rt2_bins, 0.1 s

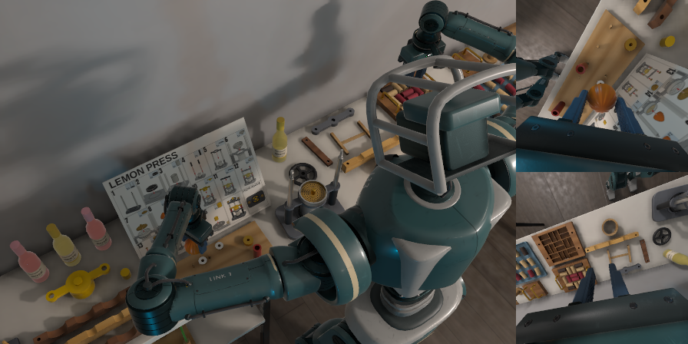R 401 -360 332, 0 0 -100, 9 100 0, 26. L 372 363 149, 1 1 -100, 93 37 1, 51. Base. Camera -245 538 1321, 50 -30 -81, -53 -85 -1

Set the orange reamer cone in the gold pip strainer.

0 128 128 128 128 128 128 195 128 118 144 128 128 128 162 128 128 128
